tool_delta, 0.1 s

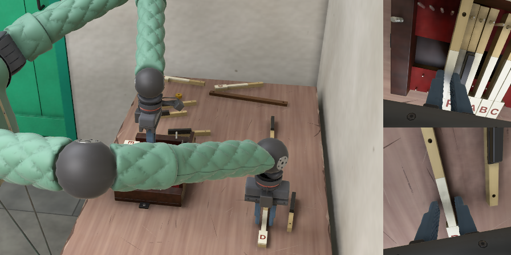R 200 1003 1146, 0 100 0, 99 0 -17, 25. L -117 953 1435, -1 100 0, -15 0 -99, 11. Base. Camera 1024, 0 53 85, 100 -1 0

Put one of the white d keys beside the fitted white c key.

R500500501500500501482 L500501507500500500496 B500500500
